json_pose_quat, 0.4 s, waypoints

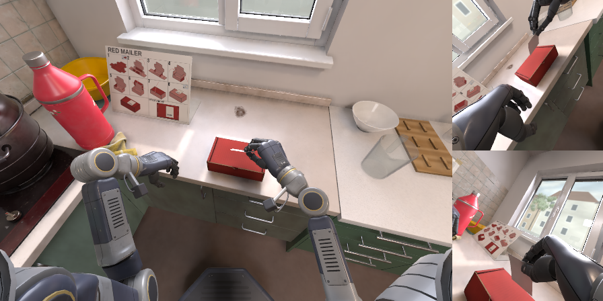R 478 -73 980, 60 48 -64, 61 23 76, 0, tips 15 42 124, 20 54 125, 4 52 125, -13 49 121, -28 51 109. L 417 189 915, 1 -5 -100, -76 65 -4, 30, tips 15 -25 124, 21 -69 125, 4 -72 125, -13 -70 122, -27 -72 109. Base. Head 0 52. Camera 107 0 1467, 61 0 -79, 0 -100 0
{"right": {"position": [0.478, -0.073, 0.980], "rotation": [0.145, 0.474, 0.771, 0.401], "gripper": 0.000, "thumb": [0.015, 0.042, 0.124], "index": [0.020, 0.054, 0.125], "middle": [0.004, 0.052, 0.125], "ring": [-0.013, 0.049, 0.121], "little": [-0.028, 0.051, 0.109]}, "left": {"position": [0.417, 0.189, 0.915], "rotation": [0.004, 0.420, -0.907, 0.024], "gripper": 0.030, "thumb": [0.015, -0.025, 0.124], "index": [0.021, -0.069, 0.125], "middle": [0.004, -0.072, 0.125], "ring": [-0.013, -0.070, 0.122], "little": [-0.027, -0.072, 0.109]}, "base": [0.000, 0.000, 0.000], "head": [-0.001, 0.909]}

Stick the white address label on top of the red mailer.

{"right": {"position": [0.513, -0.084, 0.973], "rotation": [0.165, 0.446, 0.754, 0.452], "thumb": [0.014, 0.052, 0.120], "index": [0.020, 0.047, 0.122], "middle": [0.004, 0.051, 0.125], "ring": [-0.012, 0.047, 0.121]}, "left": {"position": [0.484, 0.135, 0.910], "rotation": [0.003, 0.280, -0.960, 0.011], "gripper": 0.026, "middle": [0.004, -0.069, 0.125], "ring": [-0.013, -0.069, 0.122], "little": [-0.027, -0.071, 0.109]}}
